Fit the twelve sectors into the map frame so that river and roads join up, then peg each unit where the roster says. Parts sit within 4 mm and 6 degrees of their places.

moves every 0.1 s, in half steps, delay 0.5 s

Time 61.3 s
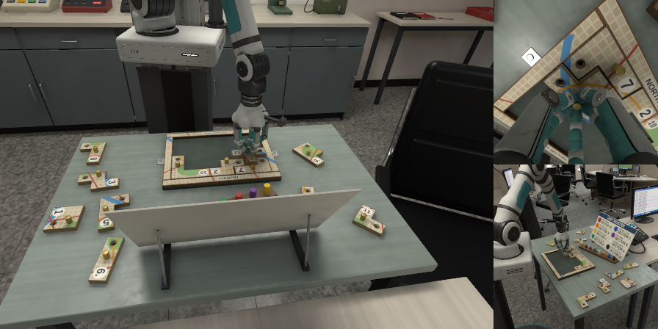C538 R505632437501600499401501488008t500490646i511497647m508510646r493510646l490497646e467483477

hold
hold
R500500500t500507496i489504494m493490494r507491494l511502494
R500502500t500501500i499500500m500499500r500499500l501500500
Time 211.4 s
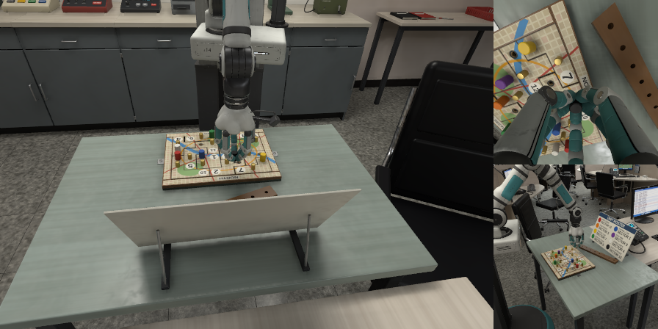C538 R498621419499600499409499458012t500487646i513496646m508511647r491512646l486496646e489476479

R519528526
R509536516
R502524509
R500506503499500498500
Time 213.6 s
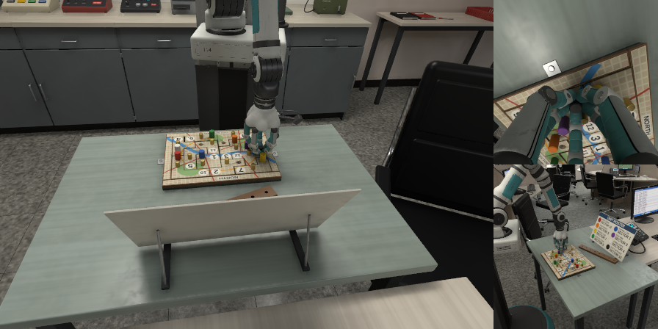C538 R514632438500600500409500460013t500486647i513496646m508512647r491512647l486496646e499478479

R498488501t500491500i509497500m506507500r495507500l491497500
R500470503m505506500
R498452504r497504501l495498501
R494444508500502500500
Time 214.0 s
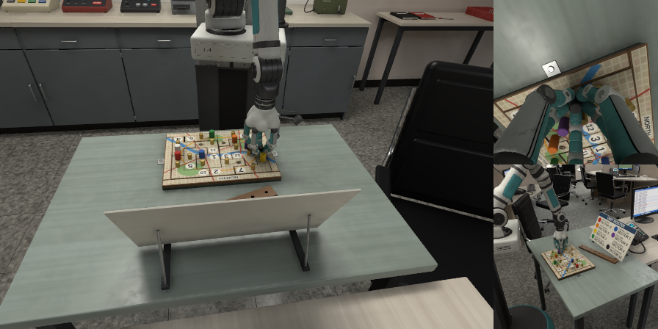C538 R514632438500600500409500460017t500484647i515495646m509514647r490514647l484495646e499478479

R488440510
R488412510500502500500
R489388509
R495418507
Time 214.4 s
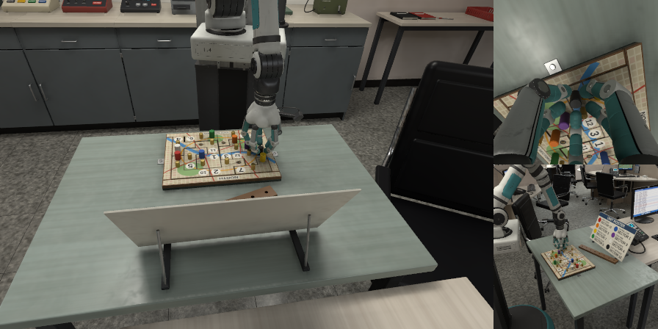C538 R514627438500600500409500460033t500476646i523492646m514520646r486520646l476492646e498474484

R498470504
hold
hold
hold
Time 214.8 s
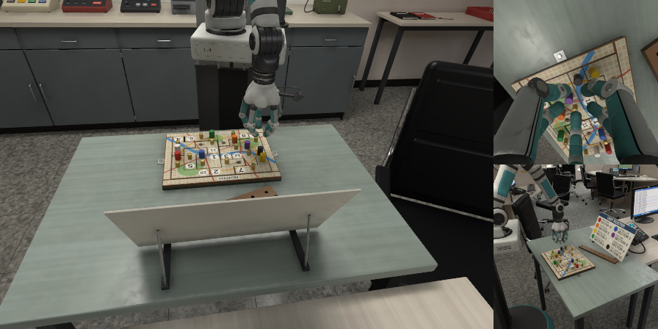C538 R512609440500600499408500461034t500475647i524492646m515520646r485521647l476492647e492464498

R497498503
hold
hold
hold
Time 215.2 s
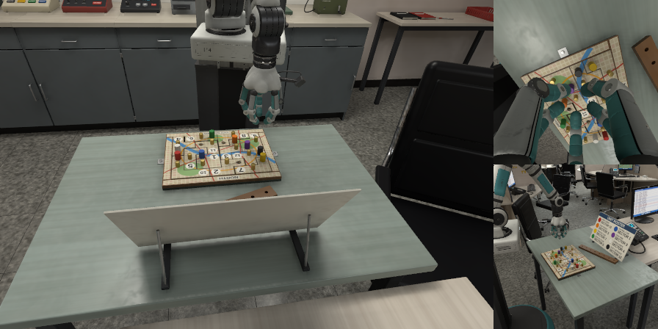C538 R512605440500600500408500461034t500475647i524492646m515520646r485521647l476492647e492463501

hold
hold
hold
hold
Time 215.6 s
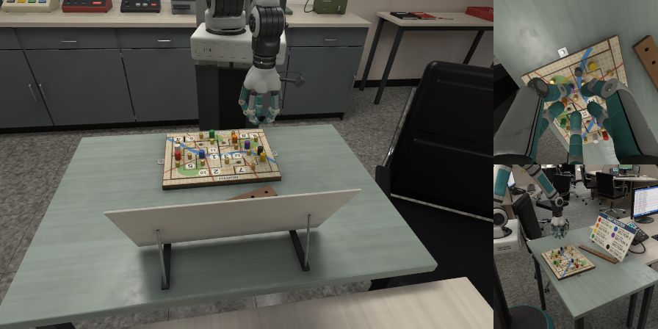C538 R511605440500600500408500461034t500475647i524492646m515520646r485521647l476492647e492463501

hold
hold
hold
hold
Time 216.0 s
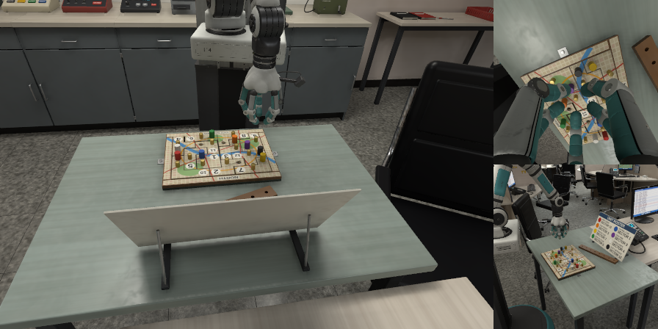C538 R511605440500600500408500461034t500475647i524492646m515520646r485521647l476492647e492463501

done
